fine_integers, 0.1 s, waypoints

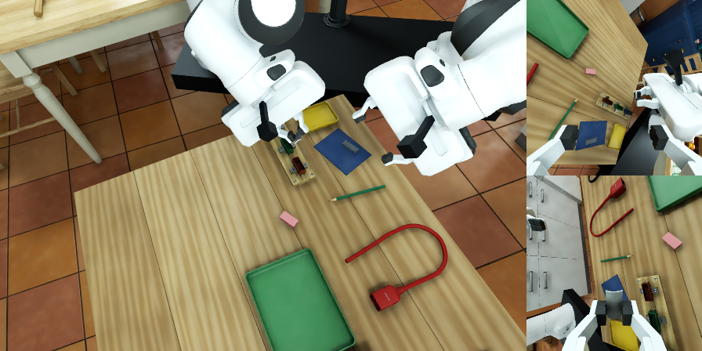R 501 -51 176, 26 67 -69, 28 -74 -61, 16. L 544 91 242, 17 -74 -65, -40 -66 64, 80. Camera 936 -1 737, -50 -14 -86, -19 98 -6
50116,-5096,17611,-23689,-2259,-4578,1624,54399,9140,24216,22819,-3899,4042,8000

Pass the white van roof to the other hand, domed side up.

49901,-4867,16756,-25448,-3535,-4177,1238,54134,10466,24191,23726,-4599,4547,8000
